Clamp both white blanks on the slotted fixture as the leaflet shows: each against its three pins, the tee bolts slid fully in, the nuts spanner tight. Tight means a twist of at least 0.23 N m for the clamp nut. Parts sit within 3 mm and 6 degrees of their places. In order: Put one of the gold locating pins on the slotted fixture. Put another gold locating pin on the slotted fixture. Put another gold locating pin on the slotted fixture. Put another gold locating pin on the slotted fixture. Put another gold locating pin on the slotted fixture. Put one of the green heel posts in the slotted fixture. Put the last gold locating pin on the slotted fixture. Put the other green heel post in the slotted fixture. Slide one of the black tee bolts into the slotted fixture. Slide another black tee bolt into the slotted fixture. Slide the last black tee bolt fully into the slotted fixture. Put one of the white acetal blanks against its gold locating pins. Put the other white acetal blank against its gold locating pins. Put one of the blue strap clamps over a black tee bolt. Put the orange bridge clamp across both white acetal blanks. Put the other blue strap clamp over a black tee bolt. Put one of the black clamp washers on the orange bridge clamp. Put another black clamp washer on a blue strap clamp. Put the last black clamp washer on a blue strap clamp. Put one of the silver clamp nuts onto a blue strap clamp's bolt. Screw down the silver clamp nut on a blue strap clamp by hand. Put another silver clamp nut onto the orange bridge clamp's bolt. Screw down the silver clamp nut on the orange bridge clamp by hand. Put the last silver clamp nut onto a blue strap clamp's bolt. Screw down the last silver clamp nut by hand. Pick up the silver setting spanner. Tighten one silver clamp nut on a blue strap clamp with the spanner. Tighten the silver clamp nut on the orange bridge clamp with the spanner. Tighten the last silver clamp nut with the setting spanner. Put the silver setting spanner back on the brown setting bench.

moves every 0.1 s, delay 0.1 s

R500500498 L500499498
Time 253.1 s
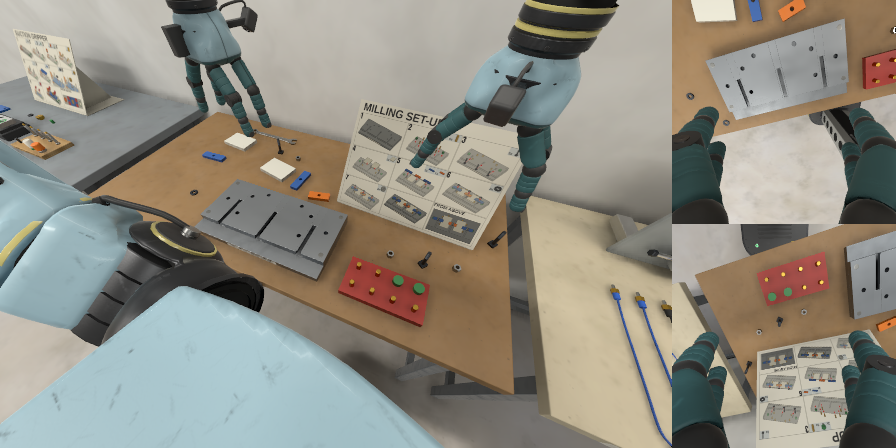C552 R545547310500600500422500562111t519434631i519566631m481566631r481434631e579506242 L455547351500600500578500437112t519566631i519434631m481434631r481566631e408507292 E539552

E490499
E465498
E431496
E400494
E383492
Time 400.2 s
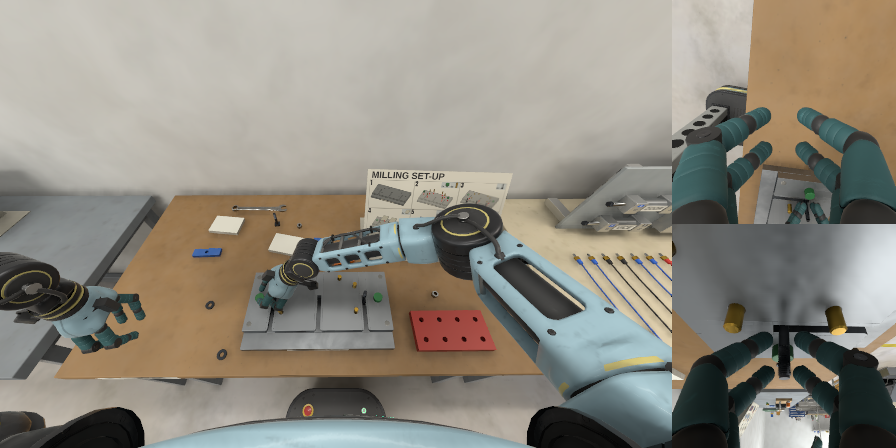C550 R454650313443582496506500400019t519482631i519518631m481517631r481482631e553570301 L390625286500600500482500598022t519519631i519481631m481481631r481519631e378530222 E500550

R501496499
R501489499
R501480499
R501470499
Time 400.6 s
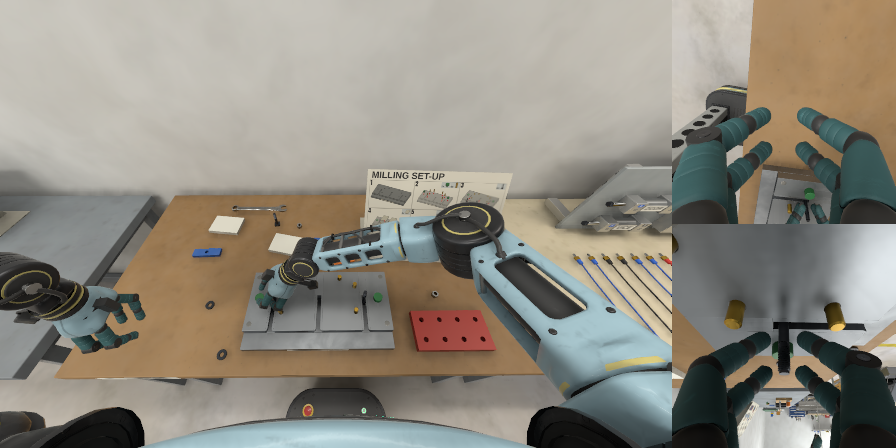C550 R454649313443582496506500400022t519481631i519519631m481519631r481481631e553569301 L390625286500600500482500598022t519519631i519481631m481481631r481519631e379530222 E500550

R507460497499502499500
R518449496497505496500e518460508
R537448492495509494500
R558455489493511492500
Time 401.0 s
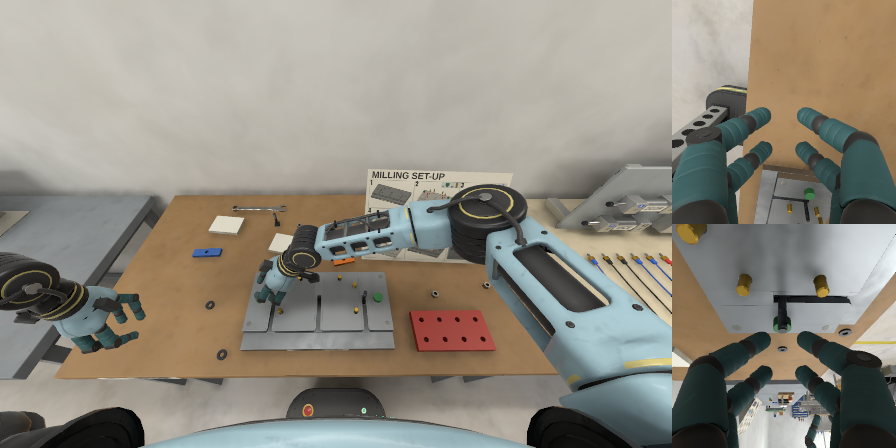C550 R457636313444583497503498400022t519481631i519519631m481519631r481481631e556562303 L390625286500600500482500598022t519519631i519481631m481481631r481519631e379530221 E500550

R576468485492513490500
R588481484492513489500e568467489
R593490483492514489500e567473483
R594496482492514489500e569477476
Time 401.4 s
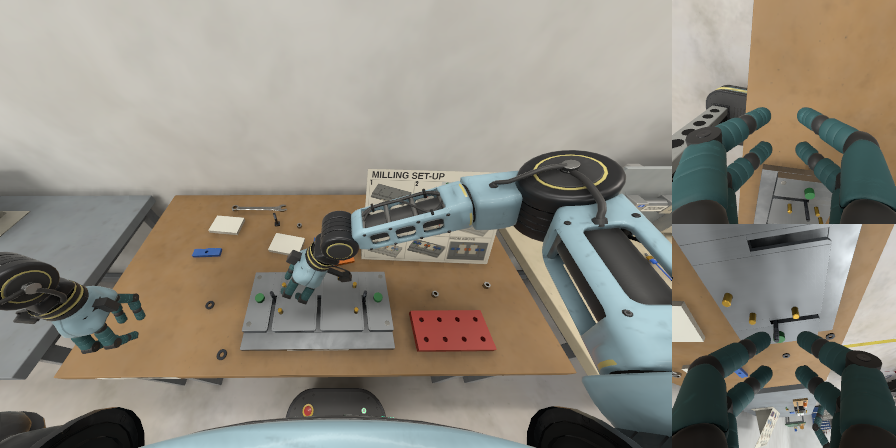C550 R479625309452588498489492401022t519481631i519519631m481519631r481481631e573548303 L390625286500600500482500598022t519519631i519481631m481481631r481519631e378529221 E500550

R594498482492515489500e569482469
R594500481493515489500e567487462
R595500481493515489500e568491453
R594500481494515489500e569503443
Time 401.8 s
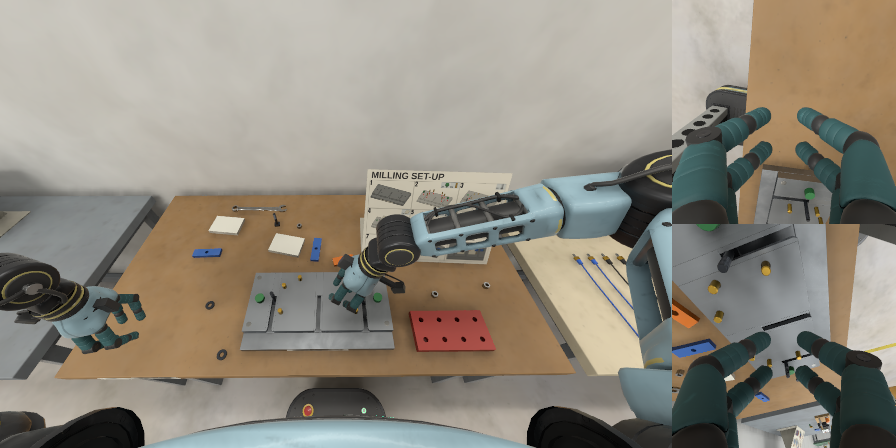C550 R504625305460592499474488404022t519481631i519519631m481519631r481481631e595542295 L389626286500600500482500598022t519519631i519481631m481481631r481519631e378530222 E500550

R594500481494515489500e567516432
R594501481494516489500e562522422
R595501481495516489500e554527412
R595501481495516488500
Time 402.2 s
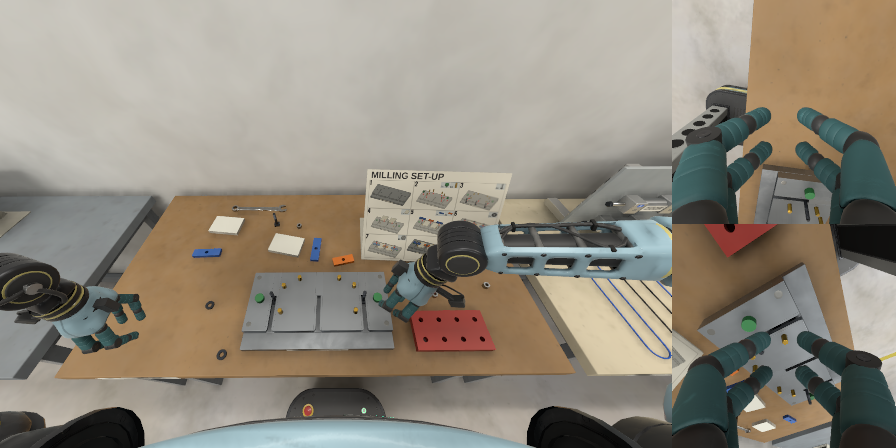C550 R537625300471596500455486412022t519481631i519519631m481519631r481481631e616545275 L389626286500600500482500598022t519519631i519481631m481481631r481519631e378530222 E500550

R595501481496516488500
R595501482496516488500
R594501481496517488500
R594501481497517489500
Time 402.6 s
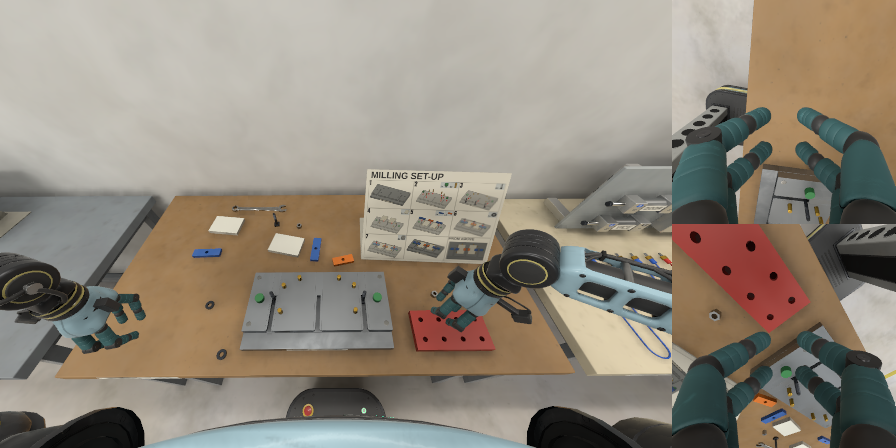C550 R562625296480598500441488420022t519481631i519519631m481519631r481481631e628553245 L389626286500600500482500598022t519519631i519481631m481481631r481519631e378530222 E500550

R592501482497516489500e492516431
R589501482498515489500
R580501484498514490500
R568501486499512491500
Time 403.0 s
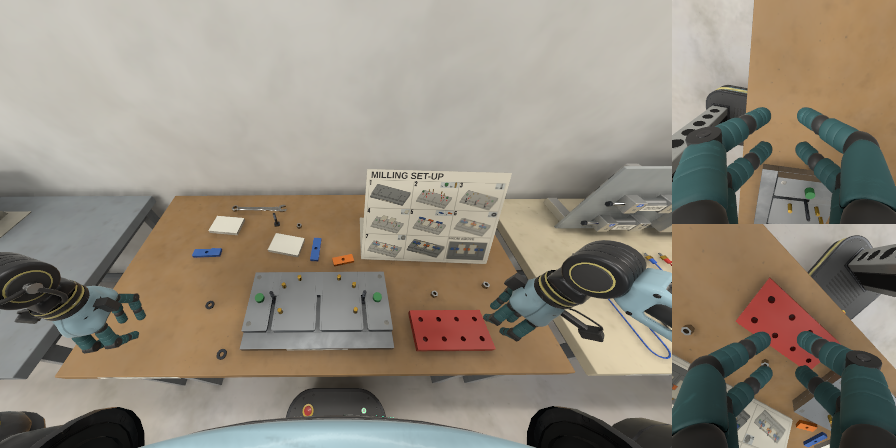C549 R591625291490600501427493432022t519481631i519519631m481519631r481481631e627557222 L389626286500600500482500598022t519519631i519481631m481481631r481519631e378530222 E500550

R554501488499510493500e492503477
R539500491499507495500e494504485
R526500494499505496500
hold
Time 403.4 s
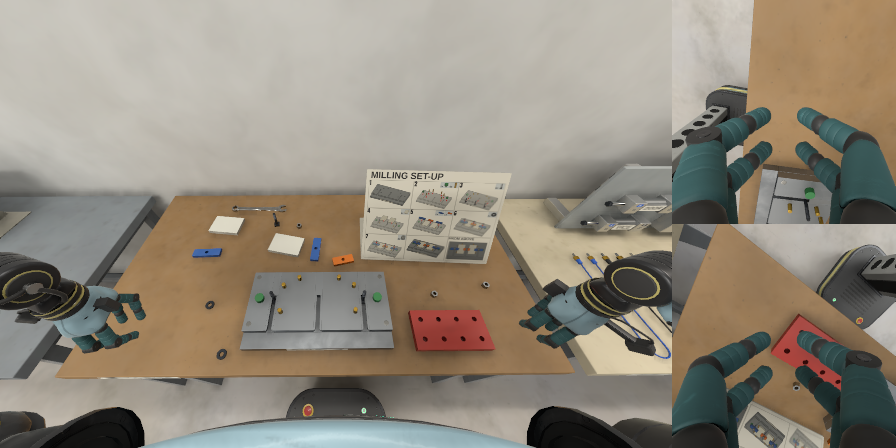C549 R611626287498600500419499441022t519481631i519519631m481519631r481481631e624559212 L389626286500600500482500598022t519519631i519481631m481481631r481519631e378530222 E500550

hold
hold
hold
hold
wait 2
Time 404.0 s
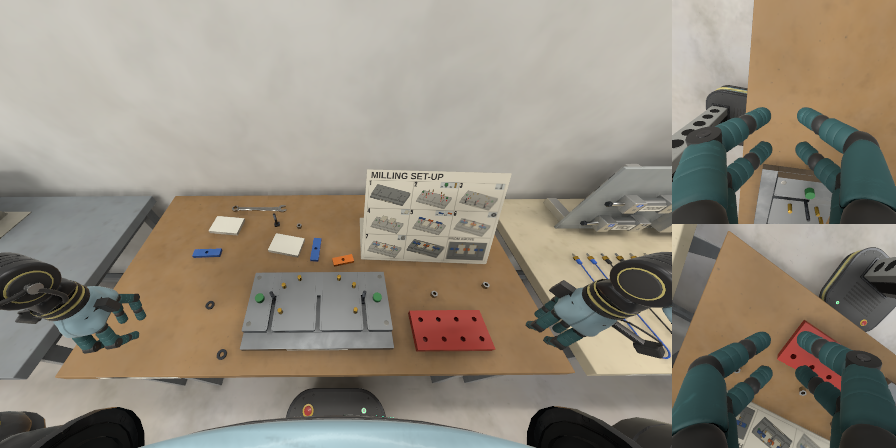C549 R613626286500600500418500443022t519481631i519519631m481519631r481481631e623559212 L389626286500600500482500598022t519519631i519481631m481481631r481519631e378530222 E500550

R500500500
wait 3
B504501500
B514503500
B529507500
R498501504 B541510500
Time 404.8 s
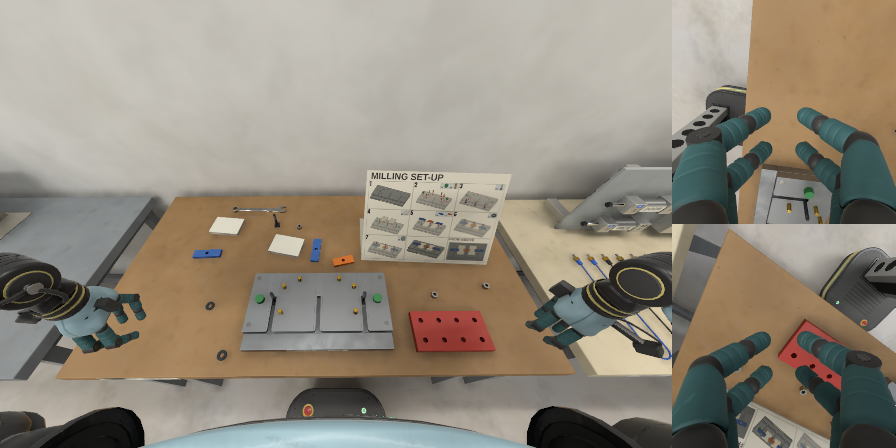C549 R613626287500600500418500443022t519481631i519519631m481519631r481481631e623559214 L389626287500600501482499598022t519519631i519481631m481481631r481519631e377530224 E500550

B549512500
B550511500
B545510499
B533508499
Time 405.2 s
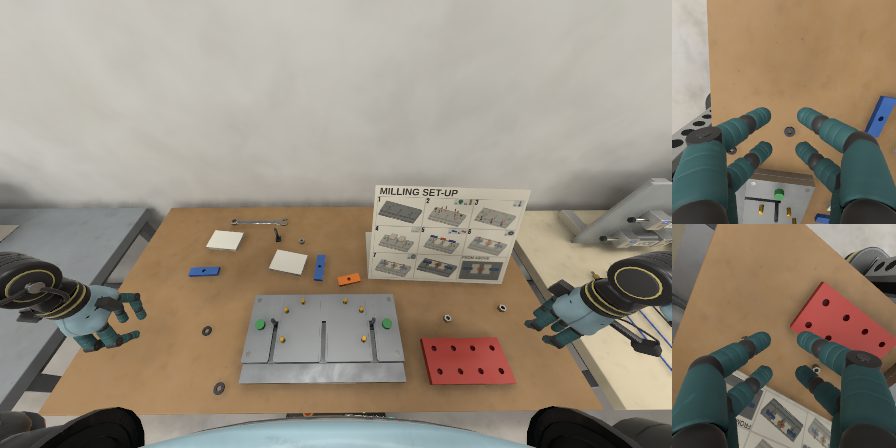C549 R613626287500600500418500443022t519481631i519519631m481519631r481481631e623559215 L389626287500600500482500598022t519519631i519481631m481481631r481519631e377530225 E500550

B518505500
hold
hold
hold
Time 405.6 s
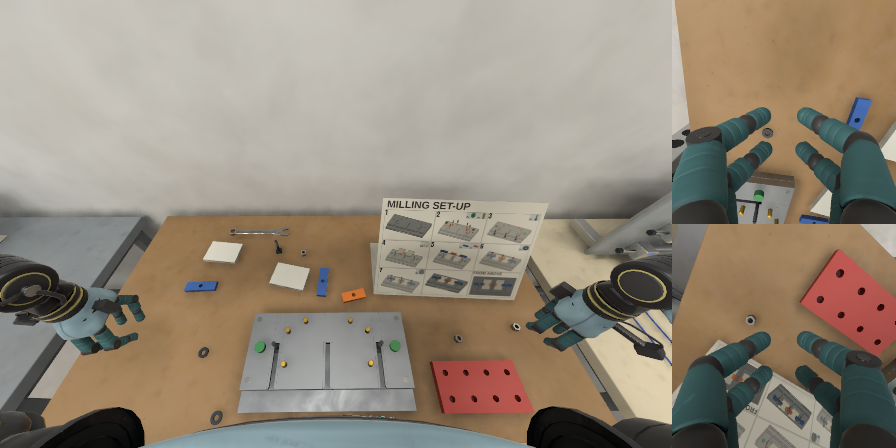C550 R613626285500600499418500443022t519481631i519519631m481519631r481481631e623559209 L389626285500600500482500598022t519519631i519481631m481481631r481519631e378529220 E500550

hold
hold
hold
hold
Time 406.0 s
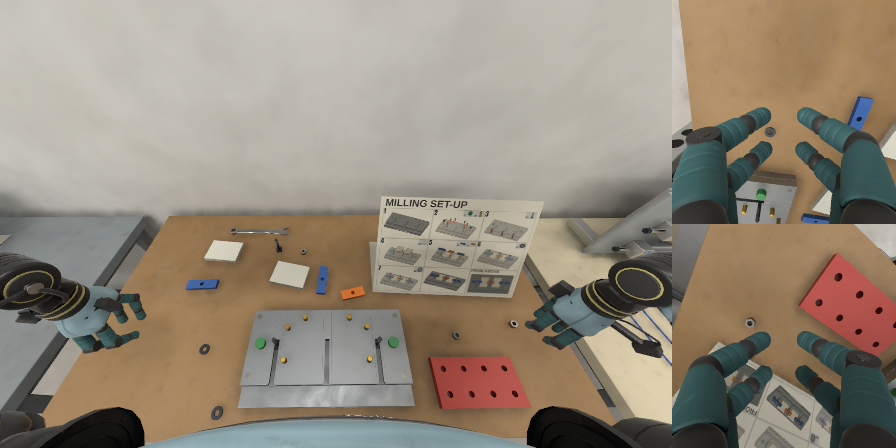C549 R613626287500600500418500443022t519481631i519519631m481519631r481481631e623559213 L389626287500600501482500598022t519519631i519481631m481481631r481519631e377530223 E500550

hold
hold
hold
hold
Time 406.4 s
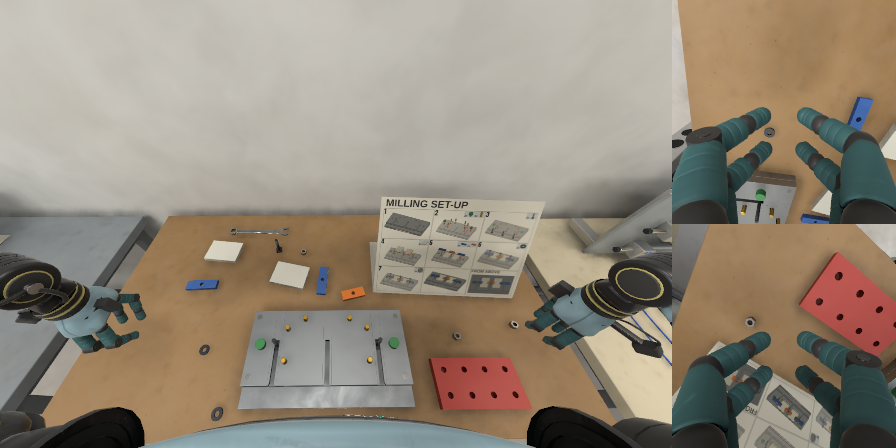C549 R613626287500600500418500443022t519481631i519519631m481519631r481481631e623559212 L389626286500600500482500598022t519519631i519481631m481481631r481519631e378530223 E500550

L501500501t500501500i500499500m500499500r500501500
L505500506500500499500
L512500513500500498500
L522500525501500496500
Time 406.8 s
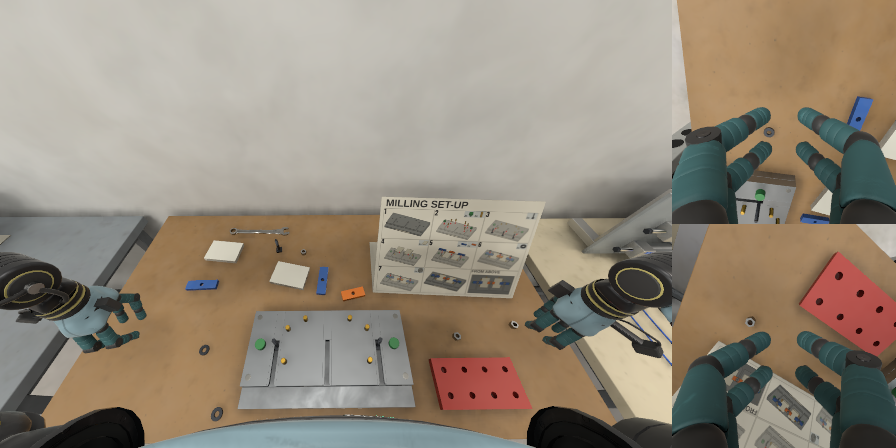C550 R613626286500600500418500443022t519481631i519519631m481519631r481481631e623559212 L389626286500600500482500598023t519520631i519480631m481481631r481520631e377530223 E500550

L531500536501501494500
L541500548502501492500
L549499558502501490500
L556499565502501489500
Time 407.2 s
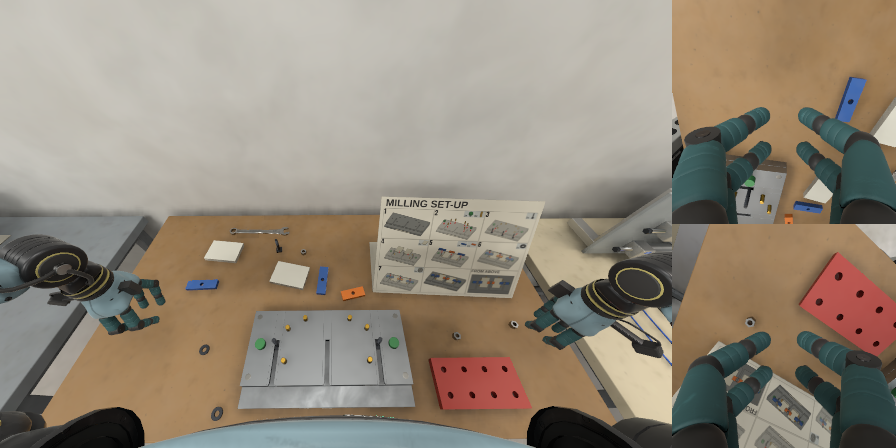C549 R613626287500600500418500443022t519481631i519519631m481519631r481481631e623559212 L398626296506600501483500599024t519520631i519480631m481480631r481520631e374538230 E500550

L560499569502501489500
L562499571502501489500
L563499572503501488500
L563499572503501488500e532550568
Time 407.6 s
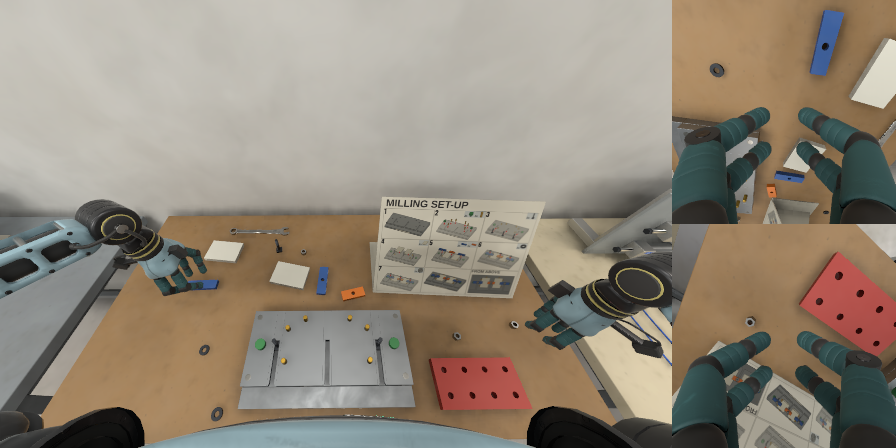C550 R613626286500600500418500443022t519481631i519519631m481519631r481481631e623559212 L415626317517599502484501599024t519520631i519480631m481480631r481520631e374558248 E500550

L563500572503501488500
L563502572503500489500
L562506571504500489500
L557514565504500490500
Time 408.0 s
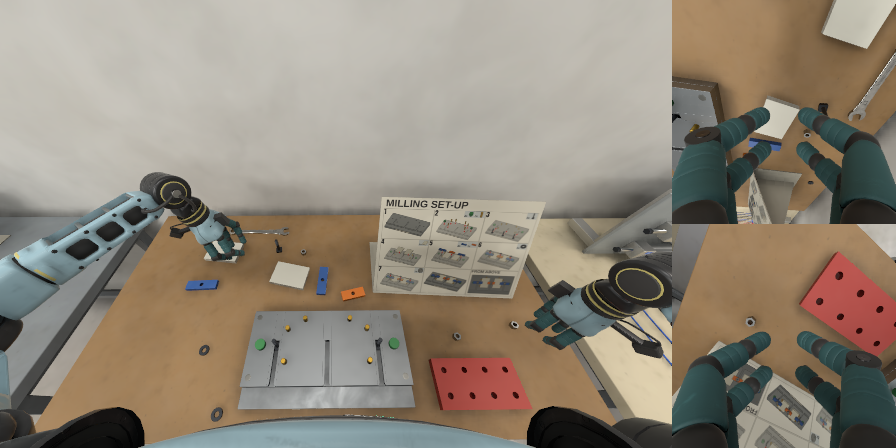C550 R613626286500600500418500443022t519481631i519519631m481519631r481481631e623559211 L435626340530595503485502599024t519520631i519480631m481480631r481520631e385572269 E500550

L549523555504501490500
L535532540503501492500
L522536525503500494500
L510532513503499496500
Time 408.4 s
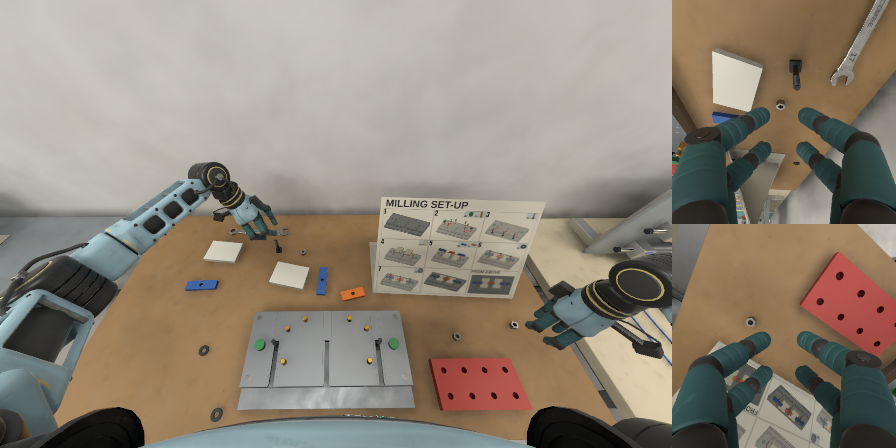C550 R613626286500600500418500443022t519481631i519519631m481519631r481481631e623559211 L451632358540591504487502599024t519520631i519480631m481480631r481520631e401579284 E500550

L503524505
L499514501
hold
hold
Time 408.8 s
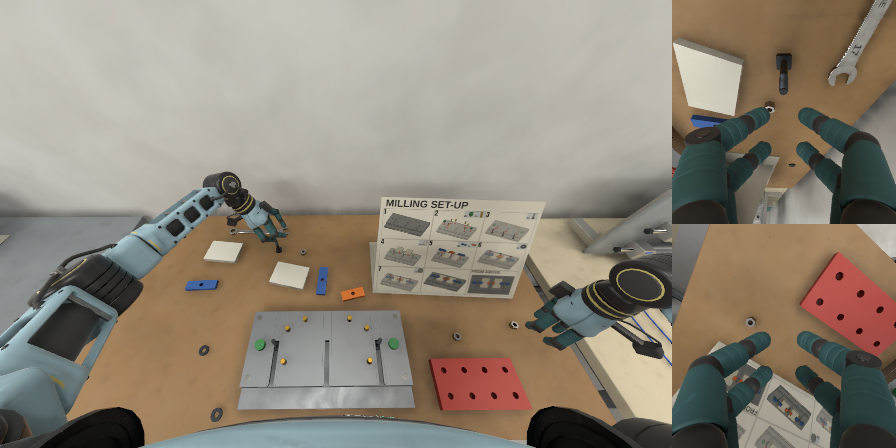C550 R613626286500600500418500443022t519481631i519519631m481519631r481481631e623559211 L455640362544590506486500599024t519520631i519480631m481480631r481520631e407582286 E500550

hold
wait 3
L498499499
hold
hold
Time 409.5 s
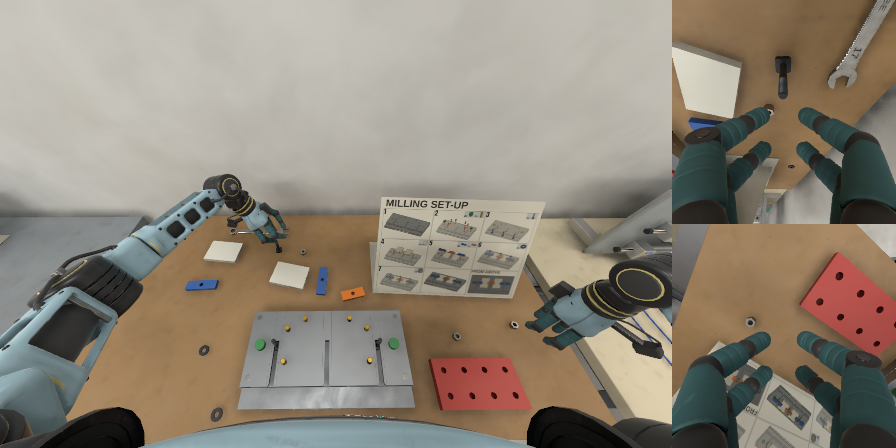C550 R613626286500600500418500443022t519481631i519519631m481519631r481481631e623559211 L454641362544590507486500599024t519520631i519480631m481480631r481520631e406582286 E500550

hold
L499499499
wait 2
L500508498
L500517498
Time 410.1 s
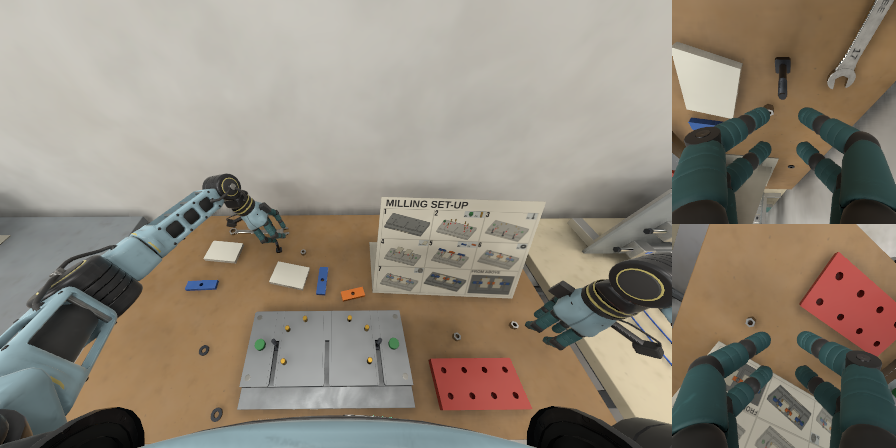C550 R613626286500600500418500443022t519481631i519519631m481519631r481481631e623559211 L454641362544590507486500599024t519520631i519480631m481480631r481520631e406582286 E500550

L500527498
L500532499
L499532499
L499529499500499500500
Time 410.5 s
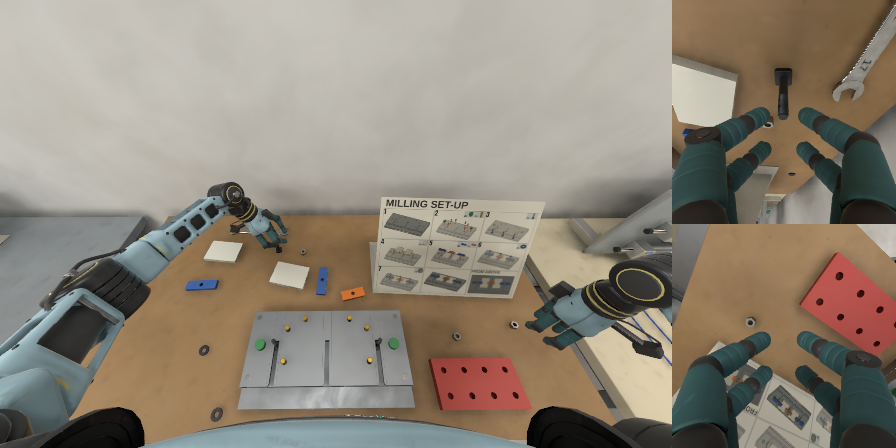C550 R613626286500600500418500443022t519481631i519519631m481519631r481481631e623559211 L454647362544590506486500599024t519520631i519480631m481480631r481520631e408584286 E500550

L499519499
hold
hold
hold
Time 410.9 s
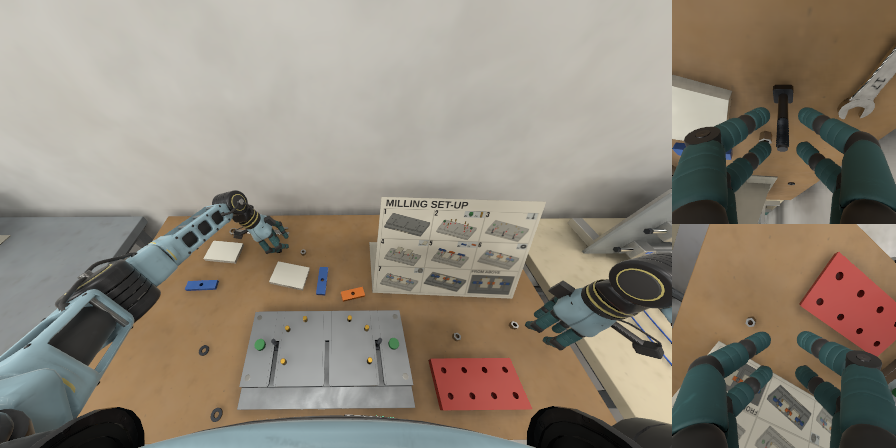C550 R613626286500600500418500443022t519481631i519519631m481519631r481481631e623559211 L454655362544590506485500599024t519520631i519480631m481480631r481520631e411586286 E500550

hold
Lt500495500i500504500m500505500r500495500
hold
Lt500495500i500504500r500495500
Lt500495500i500504500m500505500r500495500
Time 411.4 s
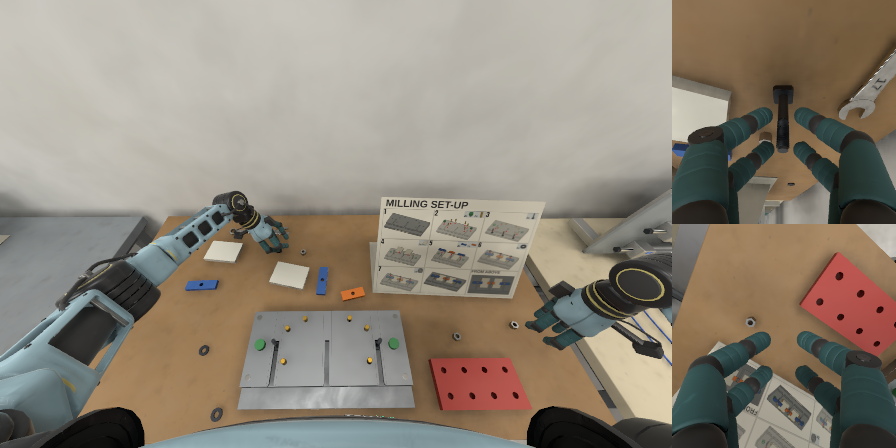C550 R613626286500600500418500443022t519481631i519519631m481519631r481481631e623559211 L454655362544590507485500599018t519517631i519482631m481483631r481517631e411587286 E500550

Lt500495500i500504500m500505500r500495500
Lt500495500i500504500m500505500r500495500
Lt500497500i500504500
Lt500499500i500501500m500501500r500499500
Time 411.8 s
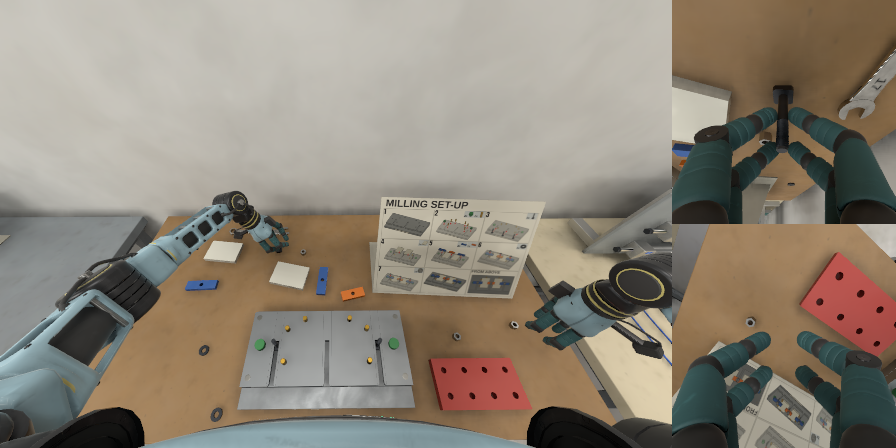C550 R613626286500600500418500443022t519481631i519519631m481519631r481481631e623559211 L454655362544590507485500599008t519511631i519487631m481489631r481511631e411587286 E500550

Lt500496498i500505498m500505498r500495498
Lt500493497i500510496m500509496r500491496
Lt500492496i500511495m500510495r500490495
L499493499t500492497i500513495m500509496r500491496
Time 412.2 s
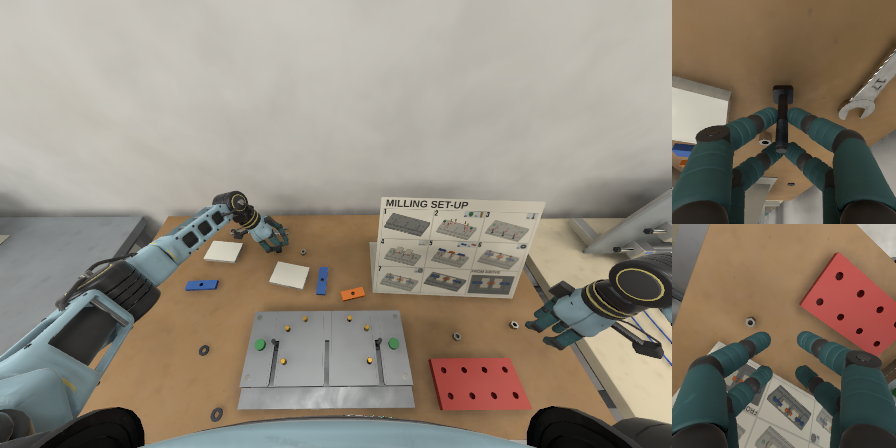C550 R613626286500600500418500443022t519481631i519519631m481519631r481481631e623559211 L454655362544590507485500599005t519509631i519488631m481493629r481506629e411587286 E500550

L499486499
L499478499
L499474498
L500476498
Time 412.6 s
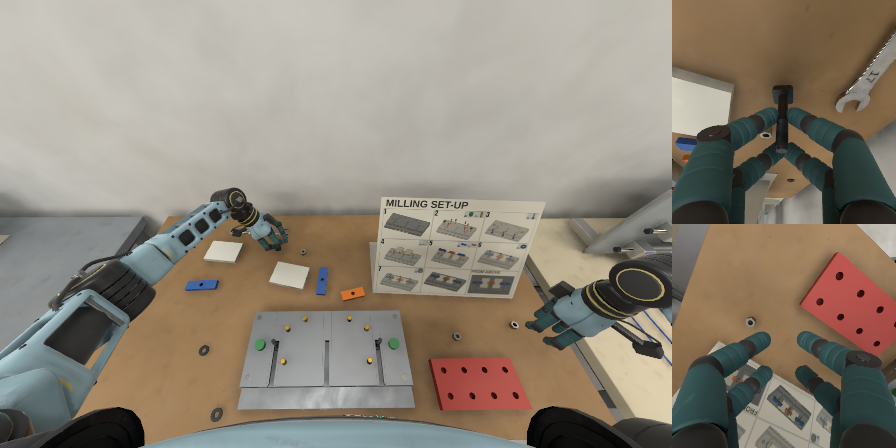C550 R613626286500600500418500443022t519481631i519519631m481519631r481481631e623559211 L454651362543590507485500599005t519509631i519488631m481494629r481506629e410586286 E500550

L499481499
L500488499
Lt500493497i500511495m500507497r500493497
hold
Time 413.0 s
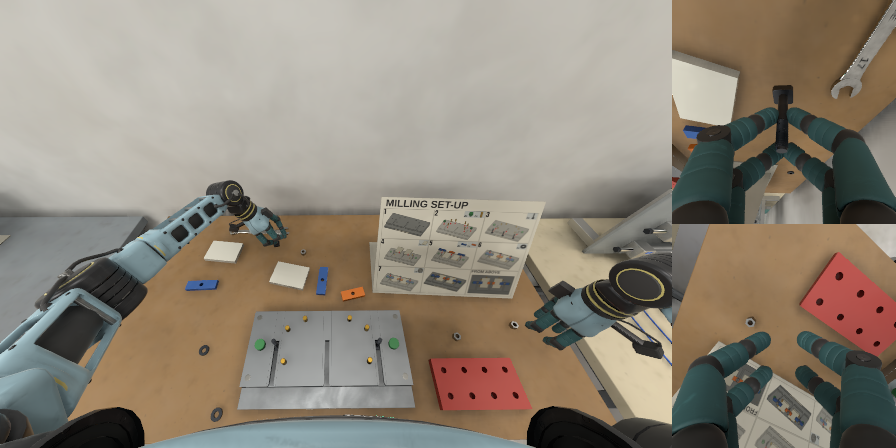C550 R613626286500600500418500443022t519481631i519519631m481519631r481481631e623559211 L454645362543590507485500599005t519509631i519488631m481494629r481506629e407584285 E500550

hold
L499499499
hold
B499500500
B491500500
B476500500
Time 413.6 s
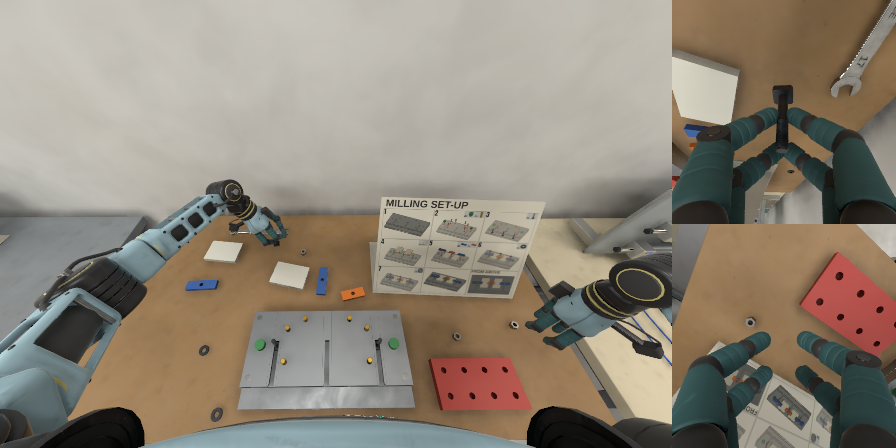C550 R613626286500600500418500443022t519481631i519519631m481519631r481481631e623559211 L454645361544590507485500599005t519509631i519488631m481494629r481506629e407584285 E500550

B460500500
B451500500
B451500500
B459500500
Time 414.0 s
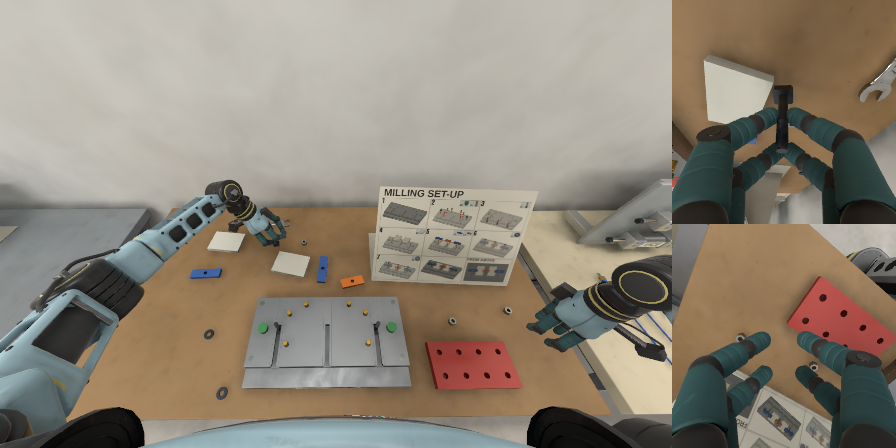C550 R613626285500600500418500443022t519481631i519519631m481519631r481481631e623559208 L454645360543590507485500599005t519509631i519488631m481494629r481506629e406583283 E500550

B474500500
hold
hold
hold
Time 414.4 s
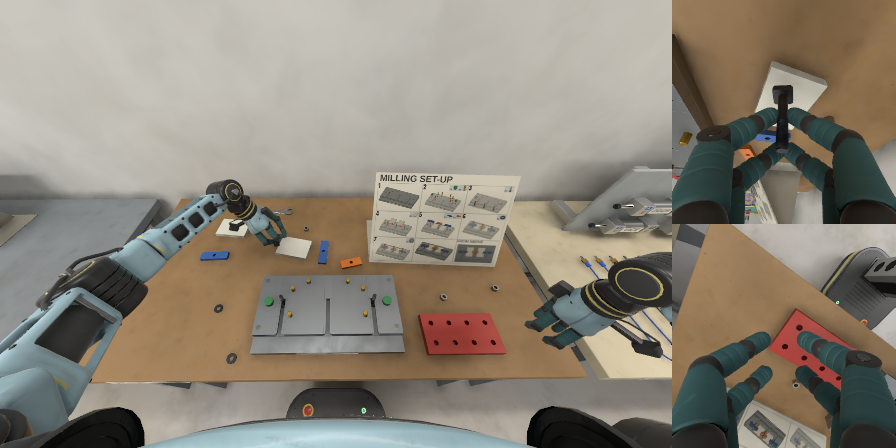C549 R613626287500600500418500443022t519481631i519519631m481519631r481481631e623560214 L454644363544590507485499599005t519509631i519488631m481494629r481506629e408584289 E500550

hold
hold
hold
hold
